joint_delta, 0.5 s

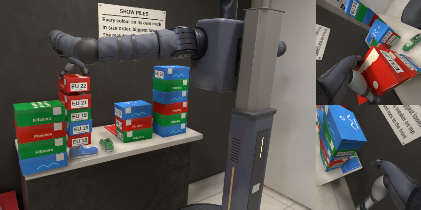R joints 75 82 -64 136 77 -67 22, 424 -267 365, 7 -11 -99, 85 53 0, 96, tips 15 -25 116, 21 118 116, 4 120 117, -12 119 113, -27 112 96. L joints 71 66 -60 67 111 -79 -101, 589 461 324, 41 9 -91, -1 100 10, 96, tips 15 15 121, 22 -111 120, 5 -108 125, -13 -107 122, -28 -105 102. Torso joints 656. Base. Camera -664 855 508, 78 -57 -23, -58 -81 4

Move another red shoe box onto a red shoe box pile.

R500501500501501501499500t500500500i500500500m500500500r500500500l499502498 L484501501498504509484500t500502499i500499500m500499500r500499500l500499499
